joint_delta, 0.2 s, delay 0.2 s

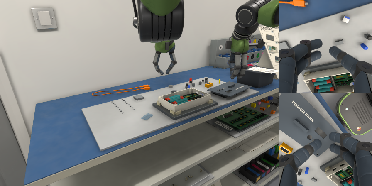R joints 1 -32 132 -23 -66 -144, 317 -263 106, 0 0 -100, -83 56 0, 13, tips 0 -16 145, 12 15 147, -12 14 146. L joints -27 25 73 38 -93 99, 542 -79 109, 2 3 -100, -37 -93 -4, 12, tips 0 15 146, 12 -14 146, -12 -14 146. Torso joints 724. Base. Camera -102 370 308, 84 -41 -36, -46 -89 -7

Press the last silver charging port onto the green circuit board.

R501500499500501500499t500501500i500500500m500500500 L468562353494596482501t500501500i500501500m500501500 B500500500
